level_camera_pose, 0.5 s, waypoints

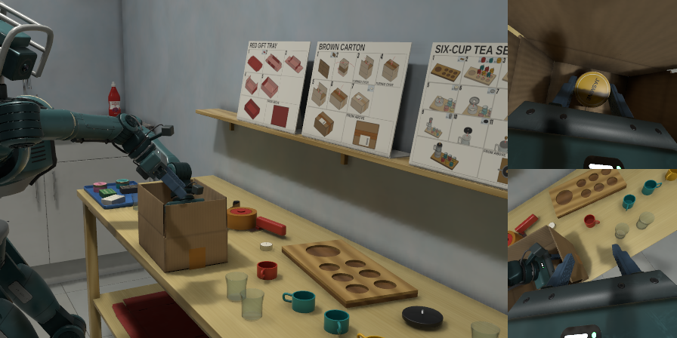R -182 365 1433, 66 74 10, 15 1 -99, 70. L -171 556 1569, 21 87 -44, -90 0 -43, 56. Base. Camera 616, 0 21 98, 100 -1 0
R455591608566574510515501401070 L457639642521587456410500457056 B500500500

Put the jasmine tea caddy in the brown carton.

L457639642521587456410500457070
